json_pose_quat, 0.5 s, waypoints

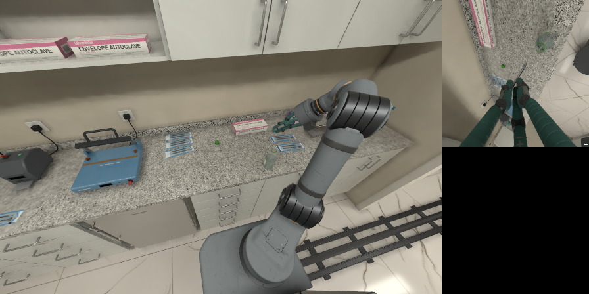R 514 -261 315, 44 39 -81, -49 -65 -58, 10. Camera 19 150 791, 67 -17 -72, -24 -97 0
{"arm": {"position": [0.514, -0.261, 0.315], "rotation": [0.272, -0.895, 0.319, -0.150], "gripper": 0.010}}

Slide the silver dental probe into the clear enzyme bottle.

{"arm": {"position": [0.501, -0.301, 0.311], "rotation": [0.275, -0.870, 0.391, -0.122], "gripper": 0.008}}
